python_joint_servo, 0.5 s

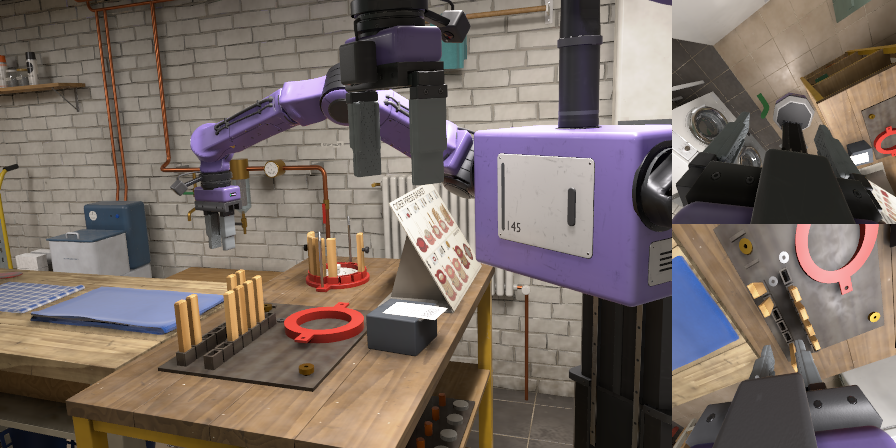R joints 126 2 -57 77 69 -85 119, 494 -553 224, 0 0 -100, -43 90 0, 32. L joints 149 22 40 70 4 -117 65, 536 211 437, 0 0 -100, 0 -100 0, 94. Torso joints 828. Base. Camera 849 698 494, -44 -88 -19, -89 46 -6
right.servo_j([2.194, 0.040, -0.990, 1.336, 1.209, -1.483, 2.075])
right.gripper.move(0.032)
left.servo_j([2.606, 0.385, 0.693, 1.224, 0.072, -2.050, 1.135])
left.gripper.move(0.094)
torso.move(0.828)
base.move(0.000, 0.000, 0.000)

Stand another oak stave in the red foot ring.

right.servo_j([2.025, 0.052, -0.844, 1.055, 1.193, -1.476, 2.071])
left.servo_j([2.606, 0.386, 0.693, 1.227, 0.071, -2.048, 1.135])
